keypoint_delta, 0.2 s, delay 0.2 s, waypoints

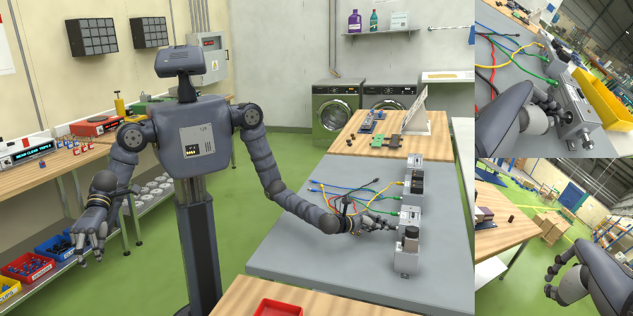R -409 534 827, 0 93 -36, -13 -35 -93, 19, tips 11 23 124, 20 37 119, 4 78 125, -10 41 60, -22 40 54. L 483 724 1207, 89 32 -32, -33 0 -94, 0, tips 11 -45 123, 25 -52 126, 4 -55 127, -10 -41 63, -22 -39 56. Base. Camera 778, -3 33 94, 100 8 0

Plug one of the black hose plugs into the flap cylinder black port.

R509501496497498497498501505t500500500i500501500r500500500l501500499 L506505497500503500499502500t505494498i498505498m502510496r500500500l501500501 B501500499
